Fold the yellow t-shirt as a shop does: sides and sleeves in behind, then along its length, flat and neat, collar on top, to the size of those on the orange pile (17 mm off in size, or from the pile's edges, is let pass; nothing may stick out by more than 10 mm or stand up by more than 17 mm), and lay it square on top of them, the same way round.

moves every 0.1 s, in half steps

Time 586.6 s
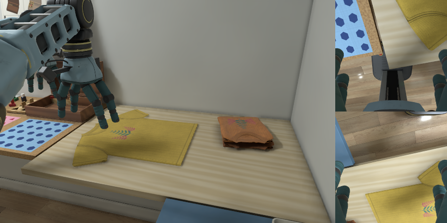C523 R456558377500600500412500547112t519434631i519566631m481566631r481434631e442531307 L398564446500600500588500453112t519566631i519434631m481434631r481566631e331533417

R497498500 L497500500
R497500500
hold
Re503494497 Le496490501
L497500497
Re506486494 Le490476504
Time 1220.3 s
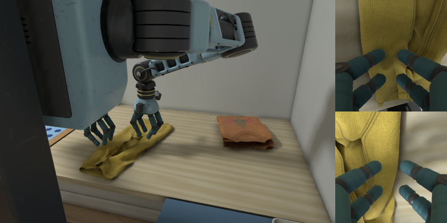C523 R481603444497600501590503456022t518481631i519519631m481518631r481481631e544519406 L444607436524597490591474468014t518515631i519485631m481485631r481515631e360524446

R484510521499500496500 L507528493504516496500
R487508518499500496500 L503530497
R487508515 L500532497501504499500
R489506514500500497500 L499532499
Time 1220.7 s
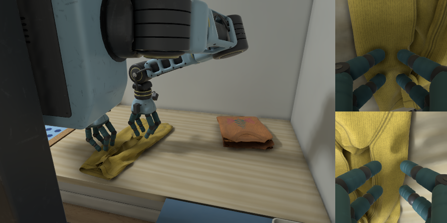C523 R479605447499600500590501456022t518481631i519519631m481518631r481481631e539520409 L444612435525596490589473462014t518515631i519485631m481485631r481515631e362526446

R491504508 L500524497
hold
hold
hold
hold
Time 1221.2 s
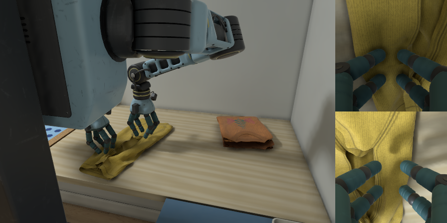C523 R478606448500600500590500456022t518481631i519519631m481518631r481481631e537521410 L444615435525596490588473462013t518515631i519486631m481485631r481515631e363527446

hold
R501500499
R504500499
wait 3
Li500498501
hold
R499500499
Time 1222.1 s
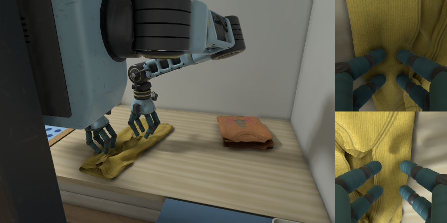C523 R478606448500600500590500456022t518481631i519519631m481518631r481481631e538521410 L444615435525596490588473462014t518515631i519485631m481485631r481515631e363527446

R499504499
R497508500
R496514501
R493518501
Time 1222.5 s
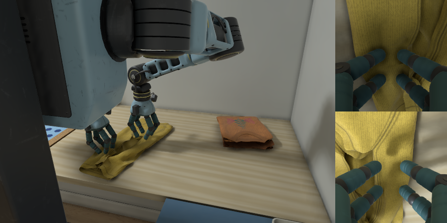C523 R478607448500600500590500456022t518481631i519519631m481518631r481481631e537521410 L444615435525596490588473462014t518515631i519485631m481485631r481515631e363527446

R494520500 Li500498501
R497522500
R497524500
R499524499
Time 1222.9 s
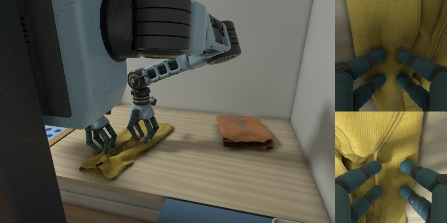C523 R477611449500600500590500456022t518481631i519519631m481518631r481481631e535524411 L444615435525596490588473462014t518515631i519485631m481485631r481515631e363527446

R499522499
R500518497
R500514497
R501510499
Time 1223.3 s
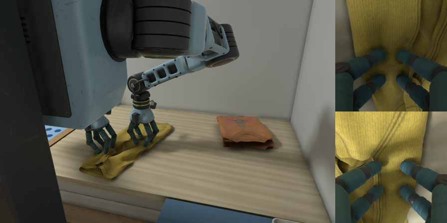C523 R477614449500600500590500456022t518481631i519519631m481518631r481481631e534525411 L444615435525596490588473462014t518515631i519485631m481485631r481515631e363527446

Li500497501
hold
hold
Rt500505500i500495500m500495500r500505500
hold
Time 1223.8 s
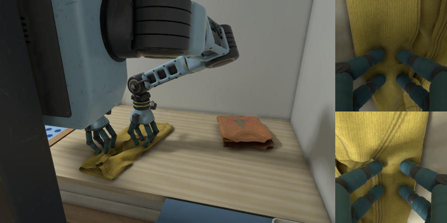C523 R477615449500600500590500456017t518484631i519517631m481517631r481483631e534526411 L444615435525596490588473462015t518515631i519484631m481485631r481515631e363527446

Rt500505500i500495500m500495500r500506500
Rt500505500i500495500m500495500r500506500
Rt500505500i500495500m500495500r500506500 Li500499500
Rt500505500i500495500m500495500r500506500
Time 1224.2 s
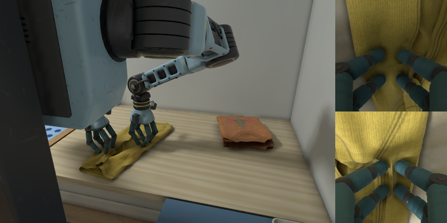C523 R477615449500600500590500456006t518490631i519511631m481511631r481489631e534526411 L444615435525596490588473462014t518515631i519484631m481485631r481515631e363527446

Rt500505500i500495500m500495500r500506500
Rt500505500i500495500m500495500r500506500
Rt500505500i500494500m500495500r500506500
Rt500506499i500493499m500494499r500507499
Rt500503499i500497499m500492499
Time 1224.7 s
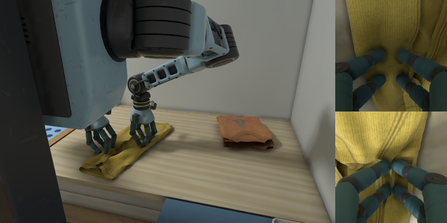C523 R477615449500600500590500456001t518493633i519509633m481509633r481493633e534526411 L444615435525596490588473462014t518515631i519485631m481485631r481515631e363527446

Rt500504498i500495498m500495498r500505498
Rt500515493i500478489m500479489r500522488
Rt500525484i500463475m500464474r500537473 Li500499500
Rt500532477i500455462m500456462r500545460
hold
Rr500543461
Rm500458463
Rr500542462 Li500500501
hold
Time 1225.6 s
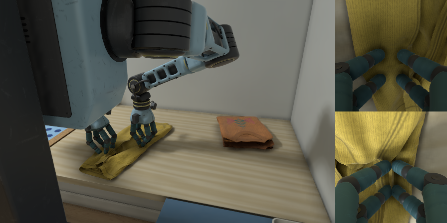C523 R477615449500600500590500456000t518493632i519509632m481506632r481496632e534526411 L444615435525596490588473462014t518515631i519485631m481485631r481515631e363527446

hold
hold
hold
Li500499500
hold
hold
Li500499500
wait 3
R500498497
R500494497
R499490499
R499484499
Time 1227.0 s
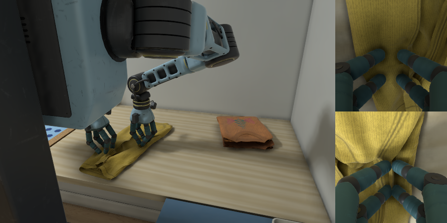C523 R477614449500600500590500456000t518493632i519509632m481506632r481496632e534525411 L444615435525596490588473462014t518515631i519485631m481485631r481515631e363527446

R497480500
R494476500
R493474501
R490474501
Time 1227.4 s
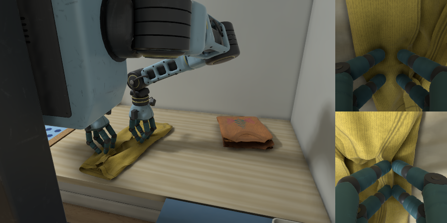C523 R476611449500600500590500456000t518493632i519509632m481506632r481496632e535524411 L444615435525596490588473462014t518515631i519485631m481485631r481515631e363527446

R493480501
R494488500
hold
hold
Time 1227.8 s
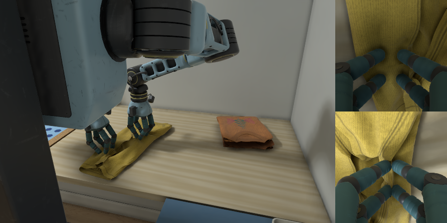C523 R475608450500600500590500456000t518493632i519509632m481506632r481496632e534523412 L444615435525596490588473462014t518515631i519485631m481485631r481515631e363527446

hold
R499498499501500501500
R497496500501500504500
R494494500504500507500
R494492500503500509500
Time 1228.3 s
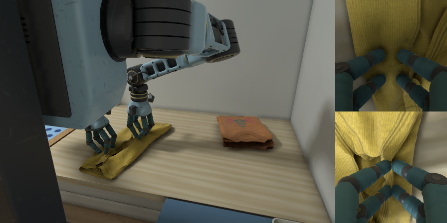C523 R474608450498600501590502456000t518493632i519509632m481506632r481496632e535523411 L444615435525596490588473462014t518515631i519485631m481485631r481515631e363527446

R493492501504500510500
R493492501506500511500
R490494501506500514500e511496494
R489496503506500514500e513496493
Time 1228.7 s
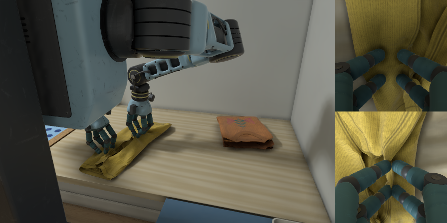C523 R473607451490599504589511456000t518493632i519508632m481506632r481496632e537523410 L444615435525596490588473462014t518515631i519485631m481485631r481515631e363527446

R486498503505500517500e511504492
R486502503507500518500
R486506503507500518500
R487510504508500520500
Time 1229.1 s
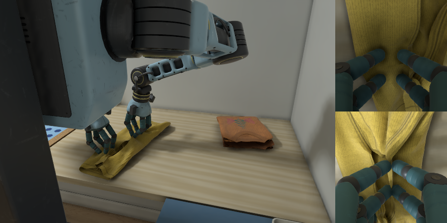C523 R470607452480598508588521457000t518493632i519508632m481506632r481496632e539523408 L444615435525596490588473462014t518515631i519485631m481485631r481515631e363527446

R490520501507500518500
R494528500507500516500
R499528499503500506500
R499522499499500496500
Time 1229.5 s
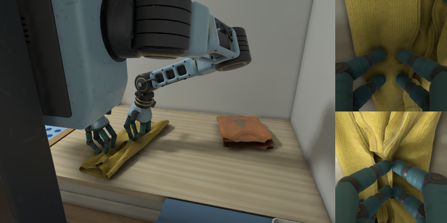C523 R469612452473596510586529457000t518493632i519508632m481506632r481496632e541527406 L444615435525596490588473462014t518515631i519485631m481485631r481515631e363527446

R500514497496500490500
R500510497496500487500
R503506497497500489500
R503504497497500489500
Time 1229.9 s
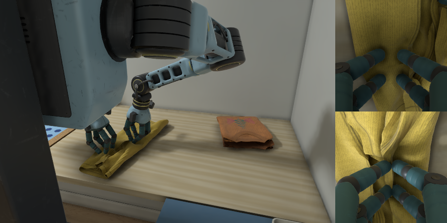C523 R469613452479597508587522457000t518493632i519508632m481506632r481496632e538527408 L444615435525596490588473462014t518515631i519485631m481485631r481515631e363527446

R504502496497500491500
R503500497497500494500
R503500497499500496500 Li500500499
hold
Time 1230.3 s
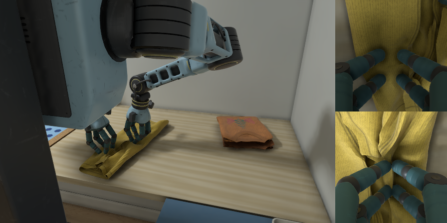C523 R470614452483598507588518456000t518493632i519508632m481506632r481496632e537527409 L444615435525596490588473462014t518515631i519485631m481485631r481515631e363527446

hold
hold
Li500499501
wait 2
R501496499 Li500500501
R506494497499500499500
R507490496499500496500
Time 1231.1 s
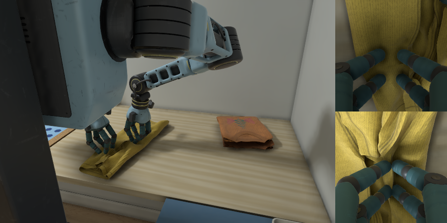C523 R470613452484598506588517456000t518493632i519508632m481506632r481496632e537527409 L444615435525596490588473462014t518515631i519485631m481485631r481515631e363527446

R510490496499500496500
R510490496499500496500
R511494494497500494500
R510496496497500494500
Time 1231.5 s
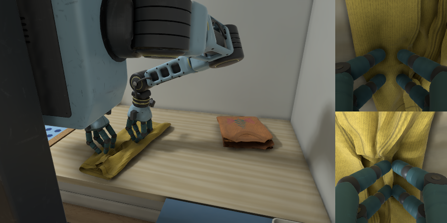C523 R472612451486599506589515456000t518493632i519508632m481506632r481496632e537526409 L444615435525596490588473462014t518515631i519485631m481485631r481515631e363527446

R510498496497500491500
R510498496497500491500
R510500496496500490500 Li500499500
R510500496496500490500
